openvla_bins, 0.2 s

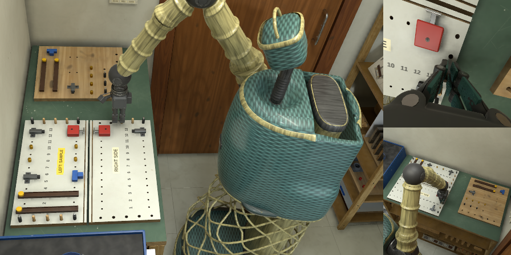R -302 -41 1954, -13 68 72, -13 -73 67, 8. Base. Camera 1472, 14 -68 -72

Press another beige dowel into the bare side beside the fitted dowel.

128 128 128 128 128 128 51 128 128 128
